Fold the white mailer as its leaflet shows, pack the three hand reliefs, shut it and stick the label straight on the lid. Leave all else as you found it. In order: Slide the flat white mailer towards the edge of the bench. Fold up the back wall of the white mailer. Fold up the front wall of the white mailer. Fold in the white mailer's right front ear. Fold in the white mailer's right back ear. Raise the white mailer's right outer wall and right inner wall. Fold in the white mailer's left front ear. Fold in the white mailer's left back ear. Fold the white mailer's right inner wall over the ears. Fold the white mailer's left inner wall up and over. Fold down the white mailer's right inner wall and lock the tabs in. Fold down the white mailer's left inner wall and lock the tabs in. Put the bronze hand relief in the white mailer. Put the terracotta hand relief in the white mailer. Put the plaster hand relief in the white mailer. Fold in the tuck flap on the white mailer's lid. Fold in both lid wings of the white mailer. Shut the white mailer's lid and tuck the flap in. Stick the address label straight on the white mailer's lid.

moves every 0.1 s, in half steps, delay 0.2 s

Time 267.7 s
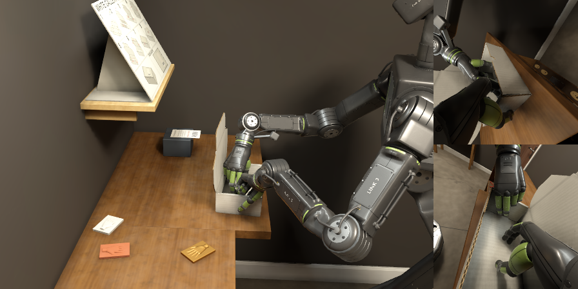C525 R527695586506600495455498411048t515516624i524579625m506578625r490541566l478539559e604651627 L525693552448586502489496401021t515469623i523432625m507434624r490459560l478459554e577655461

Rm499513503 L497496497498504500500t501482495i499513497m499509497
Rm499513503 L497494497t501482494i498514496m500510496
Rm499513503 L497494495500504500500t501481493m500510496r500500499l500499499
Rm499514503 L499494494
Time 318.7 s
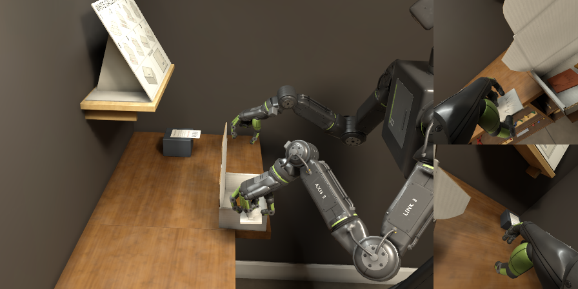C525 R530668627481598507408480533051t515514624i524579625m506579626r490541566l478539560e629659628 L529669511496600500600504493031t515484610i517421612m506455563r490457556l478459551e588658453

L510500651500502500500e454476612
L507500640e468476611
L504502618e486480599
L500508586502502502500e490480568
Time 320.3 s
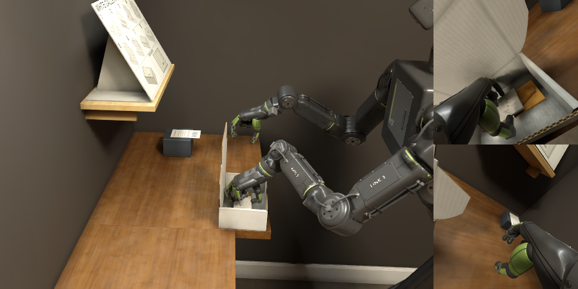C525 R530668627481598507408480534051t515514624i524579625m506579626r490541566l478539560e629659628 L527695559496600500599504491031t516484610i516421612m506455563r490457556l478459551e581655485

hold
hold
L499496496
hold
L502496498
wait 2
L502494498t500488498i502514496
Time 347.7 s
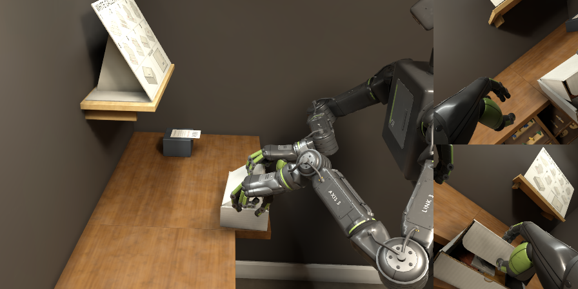C525 R538670557453588506413453512042t515521624i524575625m506579625r490541562l479540557e598642627 L526663501478597514595524480034t515477624i524429625m507429625r490460566l479461559e593643424

R510526500503500524500
R512530499503500526500
R508524500505500522500t500505500i500496500m500497500e513514493
R504512499
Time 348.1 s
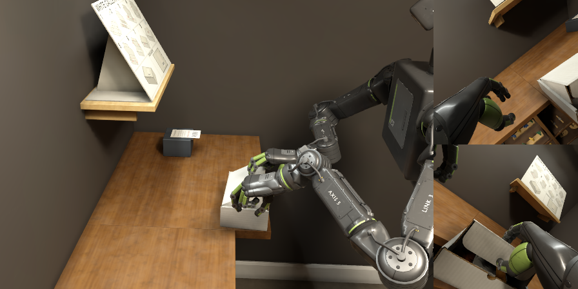C525 R539673557442581508420442511041t515521624i524575625m506579625r490541562l479540557e602646626 L526663501478597514595524480034t515477624i524429625m507429625r490460566l479461559e593643424

hold
hold
hold
R498492502497502474500t500502500i500498500
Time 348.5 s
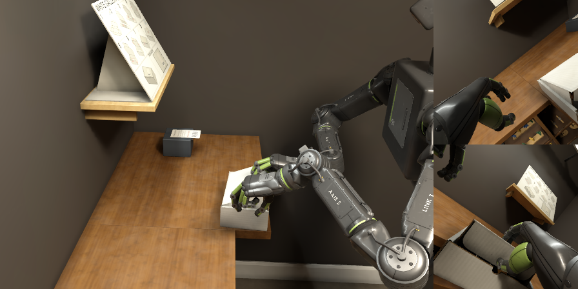C525 R540675557436577509424436510039t515522624i524575625m506577625r490541562l479540557e603647626 L526663501478597514595524480034t515477624i524429625m507429625r490460566l479461559e593643424

R498484502491502449500t500500499i500501500
R500484502490502445500t500499500i500502500m500502500e470470502
R504490501493500448500t500499500i500503500m500504500e469470498
R506498501494500454500
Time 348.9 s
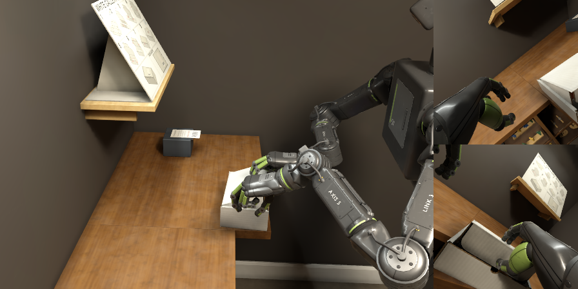C525 R541674557456590506411456513043t514519624i524576625m506577625r490541562l479540557e599643626 L526663501478597514595524480034t515477624i524429625m507429625r490460566l479461559e593643424

R506506501494500462500t500499500
R506512501495500468500
R504516501496500470500m500499500
R502516502496500470500m500498500
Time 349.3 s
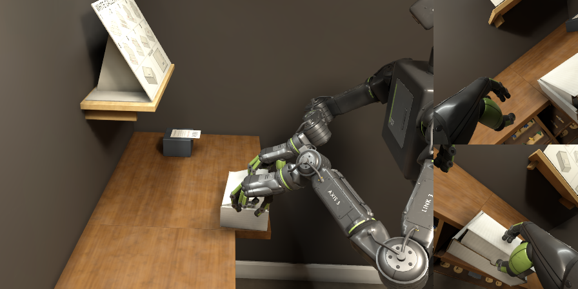C525 R543674556487599502402486514047t514519624i524580625m506582625r490541562l479540557e595640625 L526663501478597514595524480034t515477624i524429625m507429625r490460566l479461559e593643423

R502514502496500472500
R502514502496500472500i499498500m500498500
R502512502495500475500
R502506500497500484500i499497500m500497500
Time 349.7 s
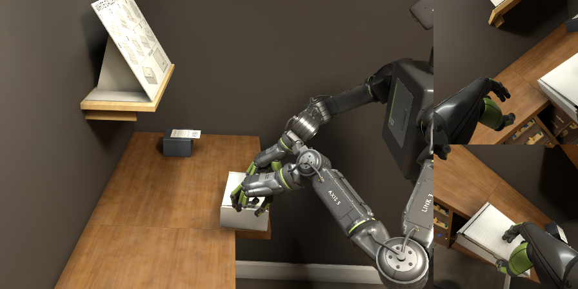C525 R544677556508600499401508514047t514519624i524581625m506581625r490541562l479540557e593639624 L526663501478597514595524480034t515477624i524429625m507429625r490460566l479461559e593643423

Ri500497500m500498500
hold
R504506501500500498500
Ri500497500
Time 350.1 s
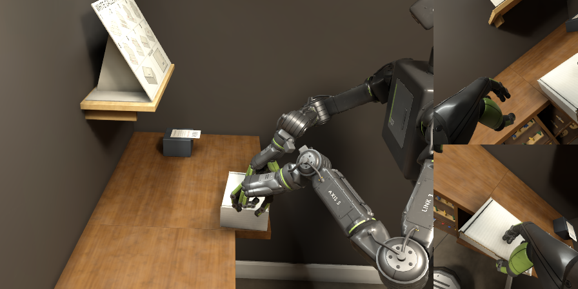C525 R544678556517598497403518514046t514519624i523580625m506578625r490541562l479540557e592639623 L526663501478597514595524480034t515477624i524429625m507429625r490460566l479461559e593643423

hold
R506502501t501504500i500493500m500495500r500499504l500499503e496494501 L500498502500502500500
R508486500i500490500 L498498509492514493500
R510468500t501504500i500495500m500495500 L495496515487528486500
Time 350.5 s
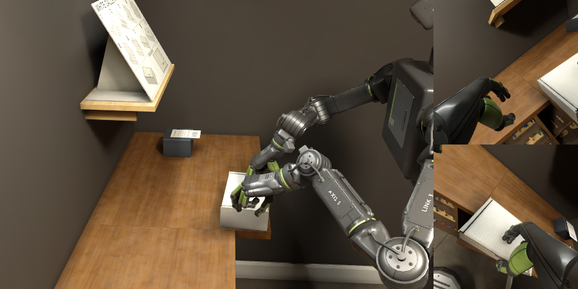C525 R544678556518598497403518514044t514519624i523578625m506577625r490540563l479539557e592639623 L526663501479597514595524479034t515477624i524429625m507429625r490460566l479461559e593643423

R506458501t500503500i500496500m500495500 L494496518484534483500
R502462502i500499500m500499500 L494496520484534481500
R500464508t501511498i500494499m500495499r500501498l500501498 L494496520484534481500
R501468514t500503500i500498500m500498500r500501500l500501500 L494496520484534483500
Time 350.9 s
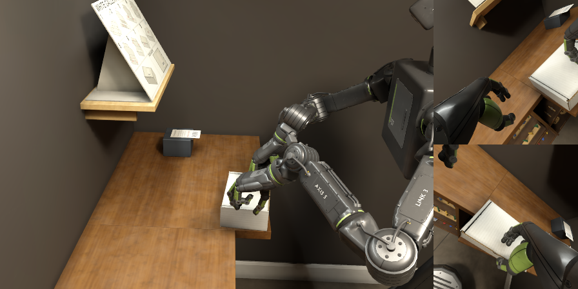C525 R545671556518598497403519514032t515523624i523570625m506571625r490540566l479539560e590636623 L525663504493600506589509456034t515477624i524429625m507429625r490460566l479461559e585638426

R499472525t501509498i500495499m500494499r500501498l500501498 L494498520482532483500
R497474533t499495501i500502501m500501501r500500501l500500501 L494498520484532483500
R494478540 L496496519484534483500
R494482538 L495496517485532485500
